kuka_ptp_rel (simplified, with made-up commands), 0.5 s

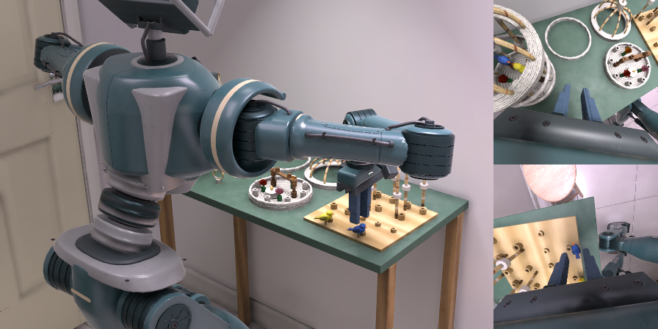R joints 92 72 -107 132 -100 79 -32, 327 -274 66, 1 0 -100, -100 -4 -1, 27. L joints 91 78 -104 138 64 -51 29, 384 210 109, 43 -34 -84, -62 -79 0, 21. Torso joints 245. Base. Camera -906 -1119 864, 66 63 -41, 68 -73 -4

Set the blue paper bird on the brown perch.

R: PTP_REL {A1 -3.34, A2 -1.01, A3 -1.49, A4 -1.43, A5 -3.68, A6 -3.04, A7 0.48}
